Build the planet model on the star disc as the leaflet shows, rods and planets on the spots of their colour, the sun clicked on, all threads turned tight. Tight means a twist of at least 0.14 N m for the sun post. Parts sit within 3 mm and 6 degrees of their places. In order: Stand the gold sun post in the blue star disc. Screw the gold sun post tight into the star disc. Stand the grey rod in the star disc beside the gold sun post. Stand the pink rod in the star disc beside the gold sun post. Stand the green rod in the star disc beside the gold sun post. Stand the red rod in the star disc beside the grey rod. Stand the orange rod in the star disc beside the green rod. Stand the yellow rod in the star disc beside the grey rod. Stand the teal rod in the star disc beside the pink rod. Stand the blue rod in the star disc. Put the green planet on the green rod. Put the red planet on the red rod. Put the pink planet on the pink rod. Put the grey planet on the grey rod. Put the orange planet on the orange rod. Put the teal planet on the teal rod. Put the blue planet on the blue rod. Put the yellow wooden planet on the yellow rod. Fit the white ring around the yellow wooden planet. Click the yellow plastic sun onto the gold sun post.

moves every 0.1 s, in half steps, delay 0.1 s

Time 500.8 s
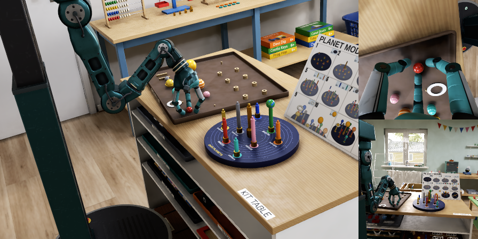C529 R486691620500600500412500547038t500473653i524514653m477514653e418672617

Rt500512500i489494500m511494500
Rt500504498i496498498m504498498
Rt500507497i492495496m508495496
Rt500509495i488493493m510494494
Ri489494495
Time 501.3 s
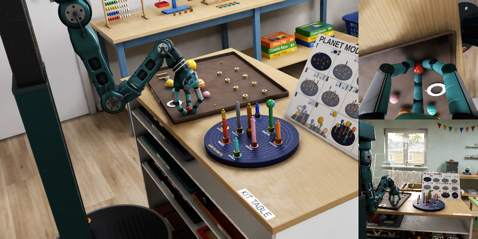C529 R486691620500600500412500547020t500482652i516509652m485509651e418672617

R500494500t500507497i491495496m507496497
R500486500t500505498i493496497m505497498
R500478500
R501472496
R508458481500504500500t500506498
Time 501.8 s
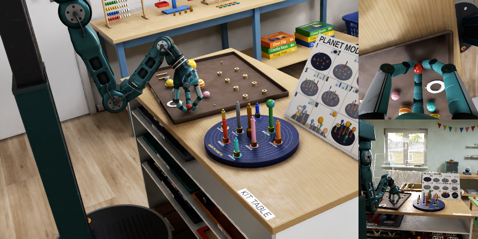C529 R486688620500600500412500547019t500482652i516509652m485509651e420672617

R517448463500510500500
R529448437500514500500
R536456416500518502500
R541462403500520502500
R543466401500522500500
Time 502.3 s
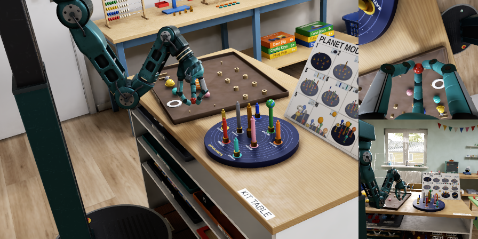C529 R492676605499600500418499557019t500483652i516509652m485509651e433668615

R543468401498522500500t500507497i492494496m507496497
R543468403498520500500t500508496i491494495m508495496
R543468403498520500500i490493495
R543468401498522500500i490493495m508495496
R543468401498522500500i490493495m508495496
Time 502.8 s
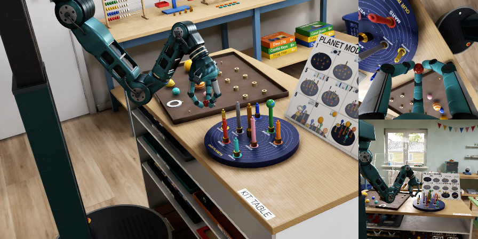C529 R504668578499600501430499572019t500483652i516509652m485509651e448660603

R540470405498520498500i490493495m508495496
R536472414498518498500
R531476427498516500500
R524482450498512500500i490493495m508495496
R513490470i490493495m508495496
